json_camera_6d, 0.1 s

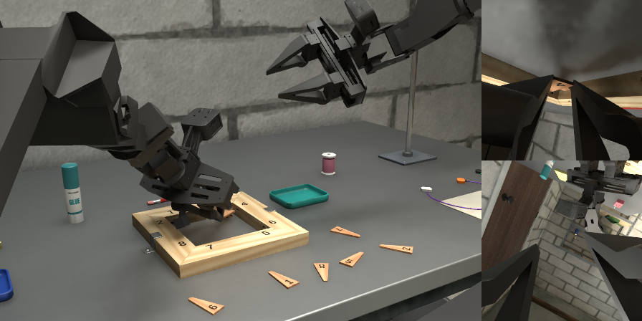R 58 -120 779, -93 33 -16, 36 81 -46, 45. L -41 82 817, 39 50 77, -85 -14 52, 19. Camera 333, -2 -96 -28
{"right": {"position": [0.058, -0.120, 0.779], "rotation": [0.023, 0.488, 0.873, 0.362, 0.810, -0.462], "gripper": 0.045}, "left": {"position": [-0.041, 0.082, 0.817], "rotation": [-0.362, 0.856, -0.369, -0.846, -0.136, 0.515], "gripper": 0.019}}

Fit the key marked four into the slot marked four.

{"right": {"position": [0.058, -0.120, 0.779], "rotation": [0.022, 0.487, 0.873, 0.361, 0.810, -0.462], "gripper": 0.045}, "left": {"position": [-0.040, 0.082, 0.818], "rotation": [-0.363, 0.856, -0.367, -0.846, -0.137, 0.515], "gripper": 0.014}}
